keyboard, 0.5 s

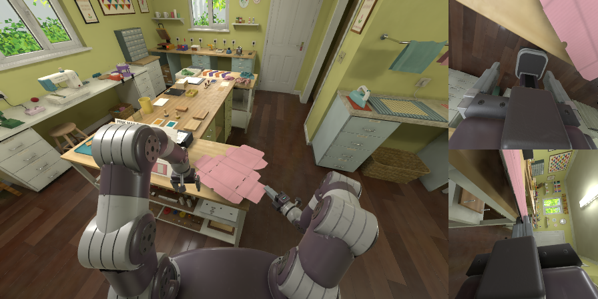R 227 708 424, -52 14 84, -8 -99 12, 2. L -174 628 383, 0 100 0, 100 0 0, 94. Base. Camera 763, 0 70 72, 100 0 0

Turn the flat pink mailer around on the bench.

R> r3 i3 l2 x2
